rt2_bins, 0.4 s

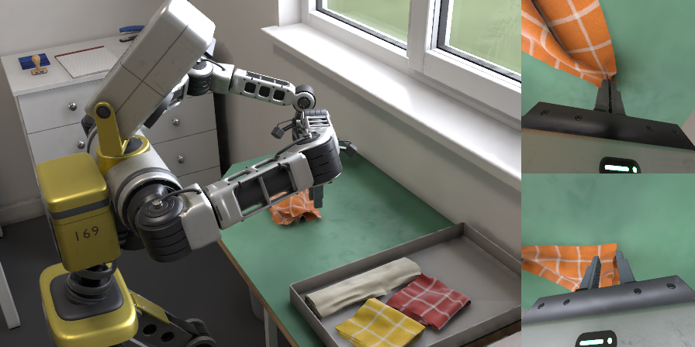R 485 29 53, 0 0 -100, -21 -98 0, 28. L 565 212 20, -1 -8 -100, 21 97 -8, 2. Base. Camera -151 -1078 875, 35 79 -50, 90 -43 -5

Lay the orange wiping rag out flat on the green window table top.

0 132 127 125 128 128 142 189 128 128 128 128 128 128 255 128 128 128
